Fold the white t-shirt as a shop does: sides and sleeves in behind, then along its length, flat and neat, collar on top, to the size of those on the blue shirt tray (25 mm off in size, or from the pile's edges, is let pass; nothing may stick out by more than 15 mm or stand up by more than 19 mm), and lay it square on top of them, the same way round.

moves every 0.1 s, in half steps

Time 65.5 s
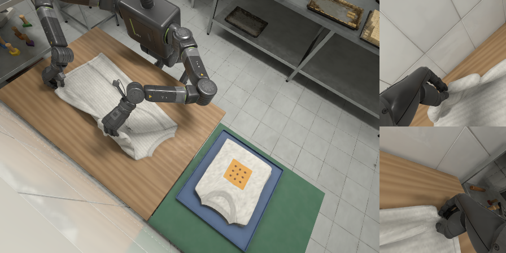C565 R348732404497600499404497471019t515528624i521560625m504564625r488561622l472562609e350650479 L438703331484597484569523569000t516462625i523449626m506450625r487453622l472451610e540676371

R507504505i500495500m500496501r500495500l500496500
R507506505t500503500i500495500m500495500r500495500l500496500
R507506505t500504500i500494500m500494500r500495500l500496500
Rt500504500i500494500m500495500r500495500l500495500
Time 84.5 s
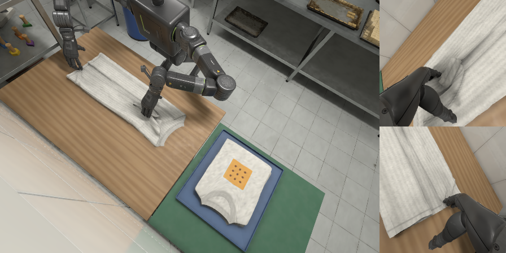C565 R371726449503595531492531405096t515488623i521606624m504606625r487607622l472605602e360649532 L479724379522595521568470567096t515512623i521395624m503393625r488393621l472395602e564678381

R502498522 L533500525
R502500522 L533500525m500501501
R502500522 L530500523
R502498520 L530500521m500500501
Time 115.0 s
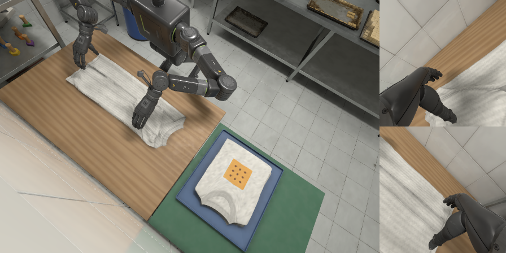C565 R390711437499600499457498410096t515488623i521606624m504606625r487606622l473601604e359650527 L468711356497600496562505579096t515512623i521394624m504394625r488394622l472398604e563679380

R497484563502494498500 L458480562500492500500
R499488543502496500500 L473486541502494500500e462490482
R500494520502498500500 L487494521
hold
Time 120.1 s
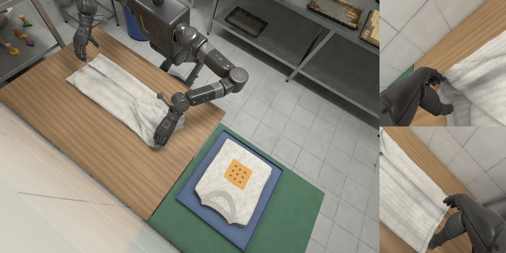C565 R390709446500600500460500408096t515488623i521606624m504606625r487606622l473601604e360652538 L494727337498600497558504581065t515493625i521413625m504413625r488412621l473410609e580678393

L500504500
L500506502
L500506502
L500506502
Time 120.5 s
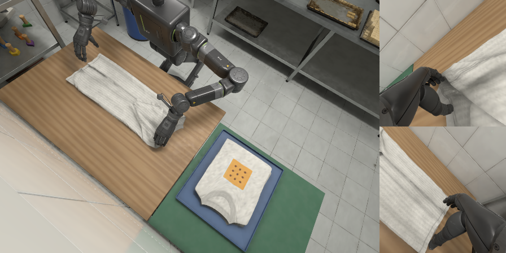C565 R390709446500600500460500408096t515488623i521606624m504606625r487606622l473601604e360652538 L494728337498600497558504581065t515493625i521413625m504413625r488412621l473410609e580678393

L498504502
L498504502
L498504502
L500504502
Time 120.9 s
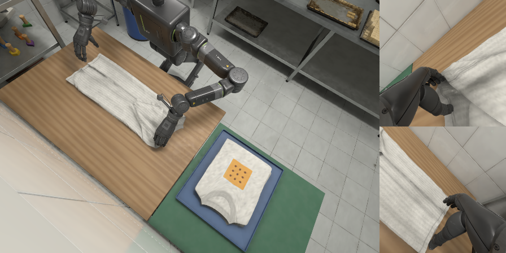C565 R390709446500600500460500408096t515488623i521606624m504606625r487606622l473601604e360652538 L493730337498600497558504581065t515493625i521413625m504413625r488412621l473410609e580678392

L500504502
L500504502
L500506500
L500506500
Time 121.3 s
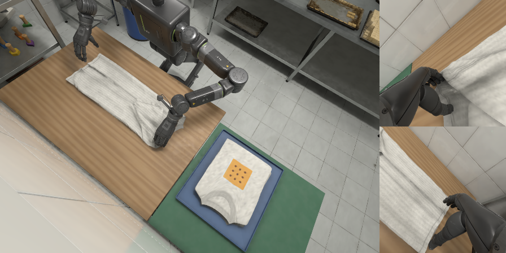C565 R390709446500600500460500408096t515488623i521606624m504606625r487606622l473601604e360652538 L494731337498600497558504581065t515493625i521413625m504413625r488412621l473410609e580678392

L500504502t500499500i500502500m500501500r500505500l500505500
L500498502t500494500i500504500m500502500r500506500l500506500
Lt501490500i500505500m500503500
Li500505500m500504500r500504500l500502500
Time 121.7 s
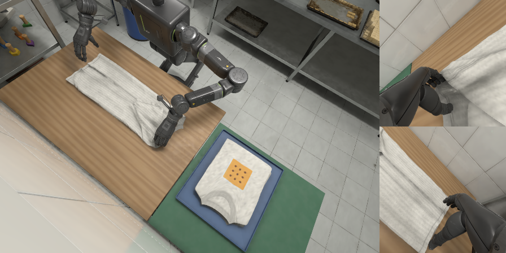C565 R390709446500600500460500408096t515488623i521606624m504606625r487606622l473601604e360652538 L494731337499600497558503581058t515489625i521416625m504414625r488417621l473416609e580679392

Lt500491499i500505500m500505499r500504500l500503500
Lt500492499i500506500m500506500r500506500l500505500
Lt500492499i500507500m500506500r500506500l500506500
Li500506499m500506500r500506500l500506500
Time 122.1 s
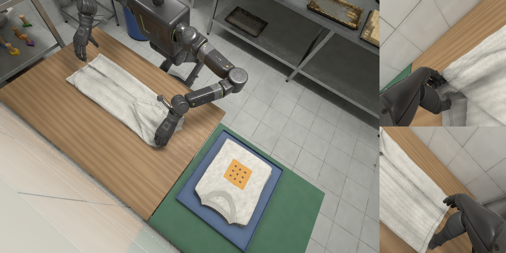C565 R390709446500600500460500408096t515488623i521606624m504606625r487606622l473601604e360652538 L494731336498600497558503581044t515481624i521422625m504420625r488422621l473420609e580679392

Lt500497500m500505500r500506500l500506500
Lt499500500i500502500m500504500r500506500l500506500
L500500502t500501500
L500502502i500501500m500502500r500503500l500503500
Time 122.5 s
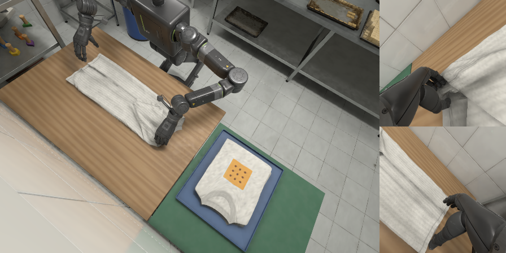C565 R390709446500600500460500408096t515488623i521606624m504606625r487606622l473601604e360652538 L494731336498600497558504581036t515478624i521427625m504426625r488430621l473428609e580679392

L500504502t500501500m500502500r500502500l500502500
L500504502i500501500l500502500
hold
Lr499501500
L500504502
Lr500501500l500501500
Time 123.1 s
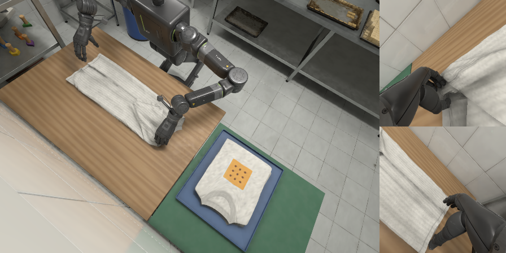C565 R390709447500600500460500408096t515488623i521606624m504606625r487606622l473601604e360652538 L493732336498600496558504581035t515478624i521428625m504428625r487433621l472431609e580679392

hold
L500504500t500506501i500496501m500496501r500495501l500495501
L498504498t500516502i500485502m500485501r500481502l500485501
L497504496t500524501i500476501m500478501r500475501l500476498
L497504496t500523500i500477499m500481500r500480500l499477495
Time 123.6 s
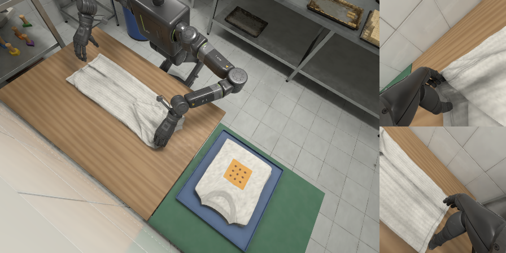C565 R390709447500600500460500408096t515488623i521606624m504606625r487606622l473601604e360652538 L493731336498600497558504581067t514492626i521409627m504410626r487412623l472412609e579679392

L497506496t501522498i500486498m500486499r500485498l500486496
L497504496t501516497i500495499m500492499l500493498
L495504497t501512497i500499500m500494499r500495499
L495502497
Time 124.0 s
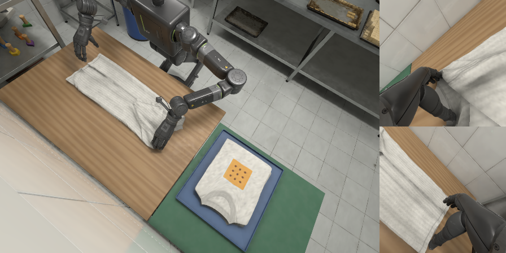C565 R390709446500600500460500408096t515488623i521606624m504606625r487606622l473601604e360652538 L492732335498600497558503581094t515510623i521401626m504400625r487402622l472403606e578679391

L498502498t501503499
Lt501501500l500498499
L500502500t501499501
Lt501497501i500500499m500501500
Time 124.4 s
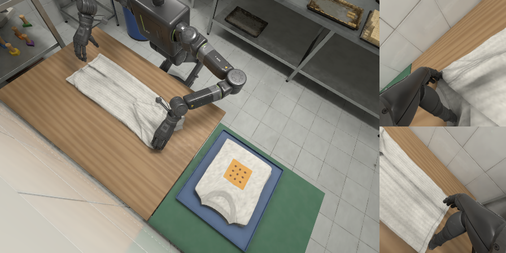C565 R390709447500600500460500408096t515488623i521606624m504606625r487606622l473601604e360652538 L492732334498600497558504581096t515511623i521402626m504399625r487401622l472403606e578679391

L500504502t500493502r500503500l500501500
Lt500487503i500502501m500503501r500504500l500502501
Lt500481503i500505502m500504501
hold
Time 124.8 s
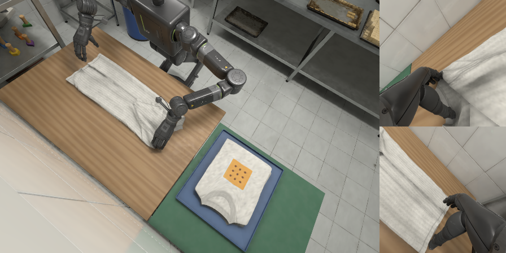C565 R390709447500600500460500408096t515488623i521606624m504606625r487606622l473601604e360652538 L492732335499600497558503581084t515503625i521404627m504402626r487405622l473405607e578679391

Lt501485502i500505501m500503500
Lt501490501i500502500m500501500
Lt501494501r500501500
Lt501498500i500498499m500499500l500501500
L500500500500500500500t501501499i500497499
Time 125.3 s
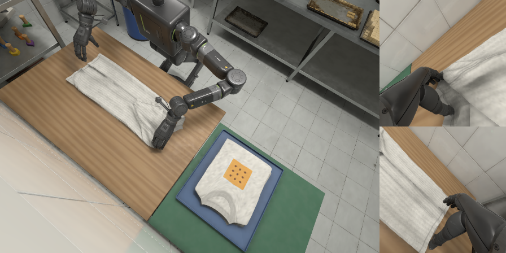C565 R390709447500600500460500408096t515488623i521606624m504606625r487606622l473601604e360652538 L492731335499600497558503581078t514498626i521407627m504404626r487406622l472405607e578679391

L500498500t501502499i500497499m500498499
L500498500498500502500m500499500r500501500
L500488500r500502500l500501501
L500478502m500501500
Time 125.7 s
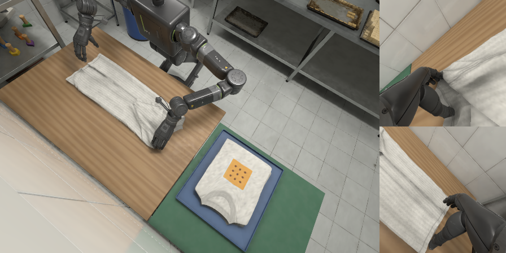C565 R390709446500600500460500408096t515488623i521606624m504606625r487606622l473601604e360652538 L492731334498600497558503581082t515500625i521404626m504402626r487407622l472406607e578679391

L498466502
L498464502t500505500i500498500m500499500r500493500l500495498
L496462503498504500500r500493500
L498472502
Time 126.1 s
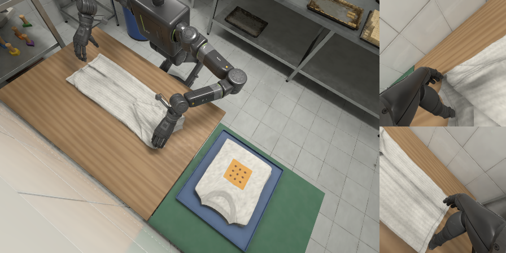C565 R390709446500600500460500408096t515488623i521606624m504606625r487606622l473601604e360652538 L492725334498600497559504581087t515504625i521402626m504402626r487402622l472403606e578679391

L499484504
hold
hold
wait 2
R497498505
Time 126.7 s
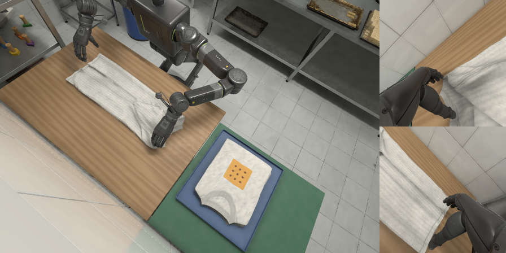C565 R390709446500600500460500408096t515488623i521606624m504606625r487606622l473601604e360652538 L492723335498600497559504580088t515505625i521402626m504402626r487401622l472401605e578678391

R493498507500500502500
R488498510502502502500
R484496515505502503500e504492513
R479496518505502505500e507486519
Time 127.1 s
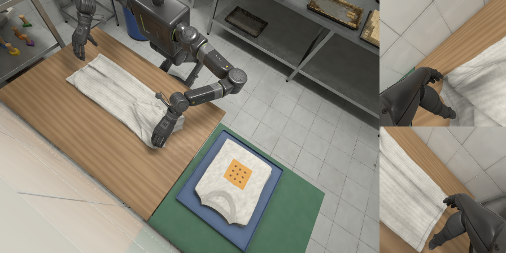C565 R387709448498600502459501409096t515488623i521606624m504606625r487606622l473601604e360652540 L492723335498600497559504580088t515505625i521402626m504402626r487401622l472401605e578678391

R474496523505500505500e510490525
R470496528507502505500e509494529
R465494533507502505500e512496534
R464494535507502505500e514494536
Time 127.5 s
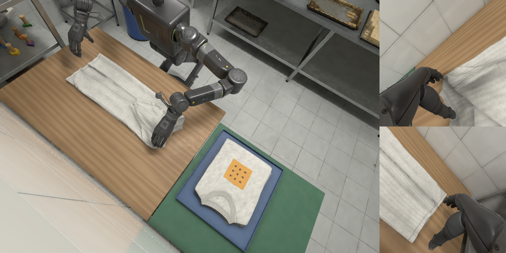C565 R381708454495600506458503409096t515488623i521606624m504606625r487606622l473601604e362650545 L492723335498600497559504580088t515505625i521402626m504402626r487401622l472401605e578678391

R462494539509502505500e515496540
R465494541509502503500e515500540
R465496545509502503500e518502544
R467496544508500501500e518504544
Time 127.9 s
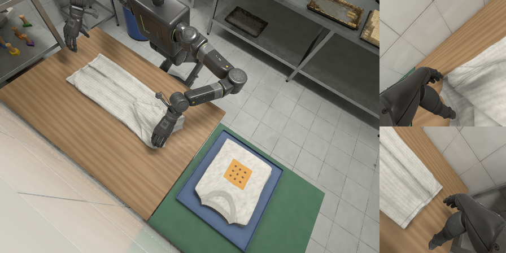C565 R374707462493599512457508410096t515488623i521606624m504606625r487606622l473601604e365650553 L492723335498600497559504580088t515505625i521402626m504402626r487401622l472401605e578678391

R470498546508498499500e518510546
R473498545508496497500e518514544
R479502544505496495500e516526544
R483504542505494493500e516528542
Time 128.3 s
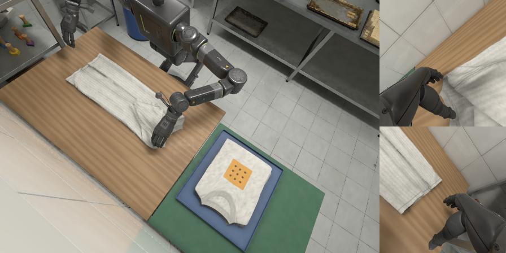C565 R369708471496599516460513409096t515488623i521606624m504606625r487606622l473601604e369654562 L492723335498600497559504580088t515505625i521402626m504402626r487401622l472401605e578678391

R488506537503490491500e515532538
R495508531500486490500e514534534
R502510524500482488500e509540529
R507512517498480488500e506542523
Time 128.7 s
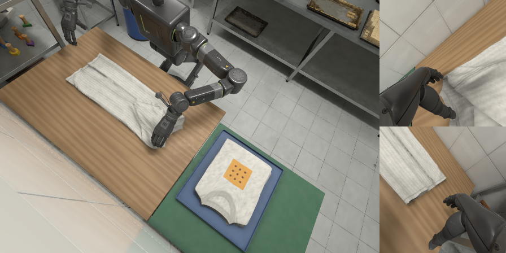C565 R368709476500599516468515406096t515488623i521606624m504606625r487606622l473601604e371661569 L492723335498600497560504580088t515505625i521402626m504402626r487401622l472401605e578678391

R512512510496476489500e503548516
R517510503494474487500
R522510498494470487500e496546501
R527508491494468489500e489546496
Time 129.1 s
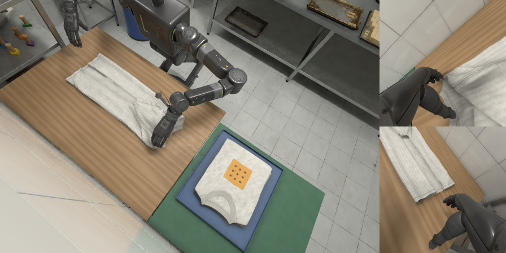C565 R372712476507599512489513401096t515488623i521606624m504606625r487606622l473601604e371670572 L492723335498600496559504580088t515505625i521402626m504402626r487401622l472401605e578679391

R530506487492464491500e487546486 Le500498502
R531506482490462492500e485542482
R533502478488462492500e486538476
R536498473489460494500e480532469
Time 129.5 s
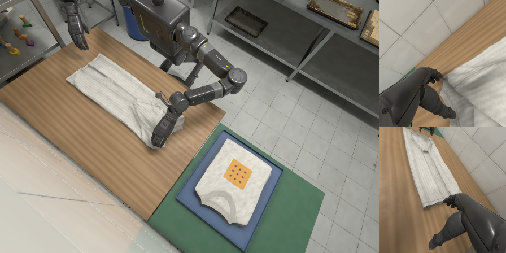C565 R379713472510599508515506401096t515488623i521606624m504606625r487606622l473601604e369678568 L492723335498600496559504580088t515505625i521402626m504402626r487401622l472401605e578678391

R538498473489458496500e480526465
R536496473489460498500e480520465
R536492475489460498500e481512463
R537492477492460499500e479508463
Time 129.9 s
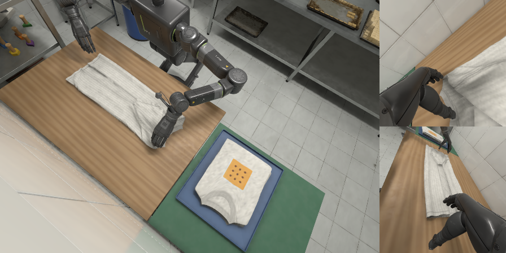C565 R386712467510599504542500409096t515488623i521606624m504606625r487606622l473601604e365683562 L492723335498600496559504580088t515505625i521402626m504402626r487401622l472401605e578678391

R535490478492462501500e481502459
R531492478492464501500e481498463
R529492481492466501500e484494466
R526492485494470503500e485492470
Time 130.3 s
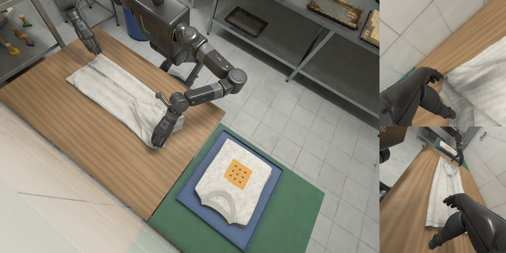C565 R391711463508600502560496420096t515488623i521606624m504606625r487606622l473601604e361683554 L492723335498600497559504580088t515505625i521402626m504402626r487401622l472401605e578678391

R524490488495472505500e487488472
R521492490495474505500e489488473
R519492493494476503500e492488477
R515492493496480503500e492488479
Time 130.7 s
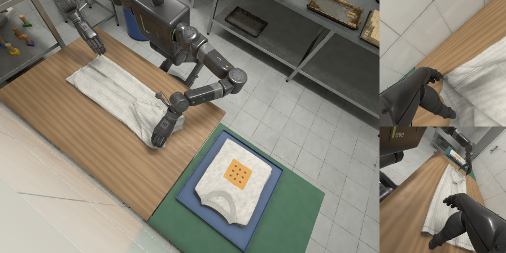C565 R396710460505600499575496434096t515488623i521606624m504606625r487606622l473601604e359680548 L492723335498600497559504580088t515505625i521402626m504402626r487401622l472401605e578678391

R511494496498484502500e493490485
R509494496498486502500e495488483
R508496499498490502500e496492491
R506496499498494502500e498494490
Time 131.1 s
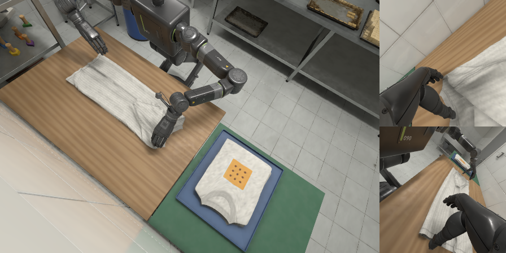C565 R397709459503600498581497441096t515488623i521606624m504606625r487606622l473601604e358678545 L492723335498600497559504580088t515505625i521402626m504402626r487401622l472401605e578678391

R504498501498496500500e499498496
hold
hold
hold
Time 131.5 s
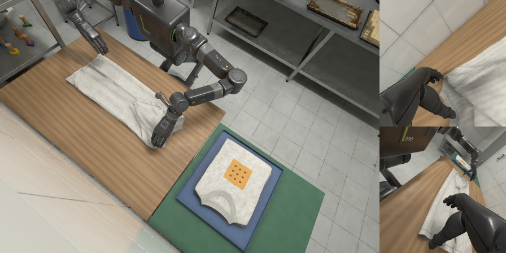C565 R398709459503600498581496442096t515488623i521606624m504606625r487606622l473601604e358678545 L492723335498600497559504580088t515505625i521402626m504402626r487401622l472401605e578678391

hold
Rt500502501i500498501m500499500l499501500 L498496502t500501500r500501500
Rt500507501i500489501m500494500r500494500l500494503 L491492506500502500500t500495500i500505500m500506500r500506500l500505502
Rt500512501i500484501m500488500r500489500l500490505 L482486511500506500500t500489500i500511500m500511500r500512500l500510504
Rt500513500i500487500m500488500r500489500 L469478518500510500500i500510500m500511500r500512500
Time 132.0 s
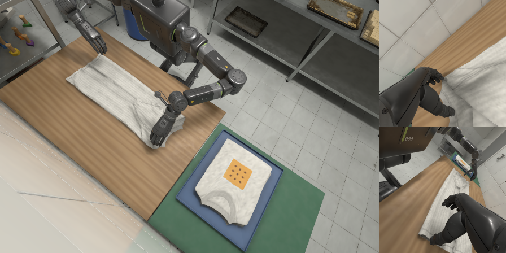C565 R398709459503600498581496442082t515498624i521592625m504598625r487598622l472594608e358678545 L489722336498600497561504579073t515498625i521410626m504410626r487410622l472408608e577678390

Rt500512500i500490500m500488500r500489500l500490503 L459472523500512500500t500491500i500510500m500512500r500512500l500508502
Rt500512500m500488500r500489500l500495501 L448466527500514500500t500491500i500508500m500505500r500505500l500506500
Rt500507500i500494500m500488500r500489500l500497500 L438462531500516500500i500503500m500505500r500504500l500504500
Rt500506500i500495500m500495500r500496500l500501499 L427456537500520500500t500499500i500503500r500502500l500503500
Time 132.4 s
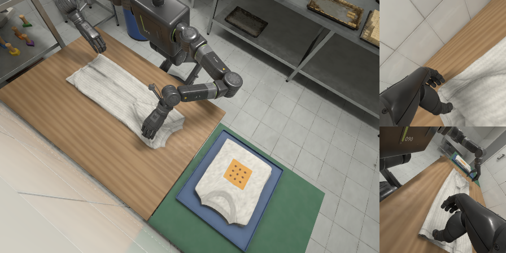C565 R398709459503600498581496442058t515510624i521584625m504583625r487585622l473583611e358678545 L479715341498600497569504572055t515488625i521418626m504418626r488418622l472416609e572679386

Rt499500500i501500500r500495500l499502498 L423456544500522500500t500498500
Rt500506500i500498500m500499500l499500498 L417462547500524500500t500499499l500501500
Rt500501500i500498500m500498500r500498500l499505498 L417472549502524500500t501489499i500505499m500503499
R500498500t500504500i500497500r500499500l500500499 L416484551502526500500t500499500i500501500m500501500
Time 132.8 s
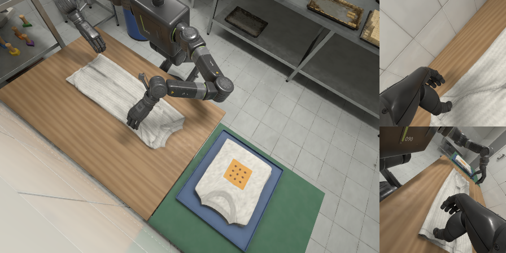C565 R398709459503600498581496442053t515514624i521582625m504582625r487582622l473584609e358678545 L465709349498600498578503562050t515486624i521420626m504420625r488419622l472417609e561680379

Rt500511499i500493500m500496500l500499500 L418492553500528500500t500501500
Rt500499500i500499500m500499500 L418498555500528502500m500499500
Rt500497500i500501500 L416498555500528502500i500499500e433502477
L414498556500530502500e427500478
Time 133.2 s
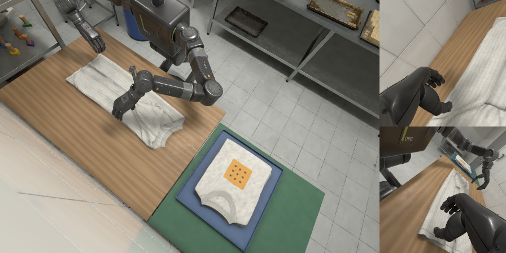C565 R398709459503600498581496442049t515516624i521579625m504580625r488581622l473583609e358678545 L448709359497600499589503546051t515486624i521420626m504420625r488419622l472417609e547681374

R502500502 L416496555500530500500e424500481
L416498555500530500500e418504484
R502500500 L414496556500528500500e417504488
R502502500 L415498558500530502500e415504493
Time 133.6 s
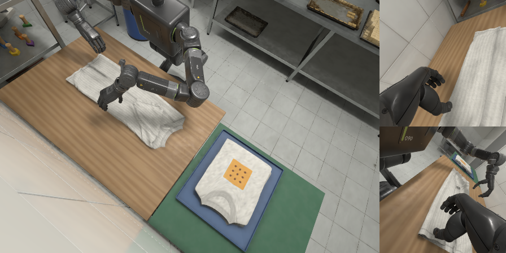C565 R398709459503600498581496442051t515514624i521580625m504580625r488581622l473583609e358678545 L429709371497600499597503525051t515487624i521420626m504420625r488419622l472417609e532682370

L415498558500530502500e414502497
R502500500 L415498558500530502500
R502500500 L416498555498528500500
R502502500 L418498555498528500500
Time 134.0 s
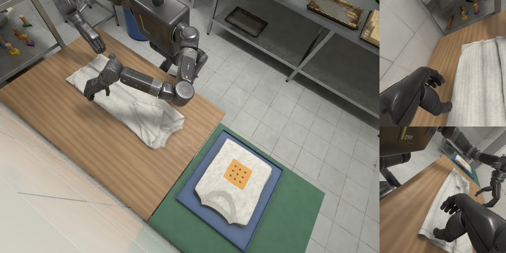C565 R398710459503600498581496442051t515514624i521580625m504580625r488581622l473583609e358678545 L412709382497600500600503506051t515487624i521420626m504420625r488419622l472417609e515682370

R502502500 L418498555500530502500
R504502499 L422498552500530502500
R504502499 L426498550500530502500
R504504499502500502500 L427496549500528502500e419494526
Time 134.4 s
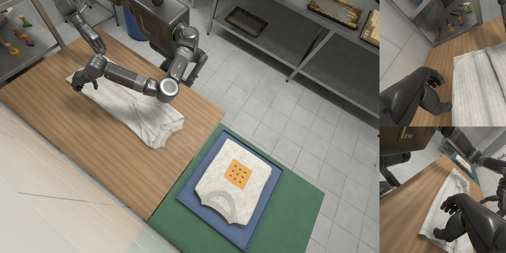C565 R398711459503600498581496442051t515514624i521580625m504580625r488581622l473583609e358678544 L397709392497600501599503485051t515487624i521420626m504420625r488419622l472417609e498683374

R502504500 L427496549500528502500e420492530
R502504500 L431498547498528500500
R502504500 L435500544500530500500
R504504499 L439498543500528502500
